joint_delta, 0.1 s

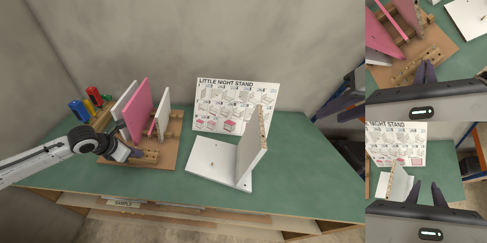R joints 101 73 -72 121 81 -99 58, 460 -363 357, 46 -14 -88, -25 -97 2, 36. L joints 29 62 -47 120 54 -62 19, 466 232 79, 42 -26 -87, -51 -86 1, 6. Torso joints 396. Base. Head 6 43. Camera 152 8 590, 72 7 -69, 10 -100 0

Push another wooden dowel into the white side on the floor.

L527502513519525463507494 B500500500
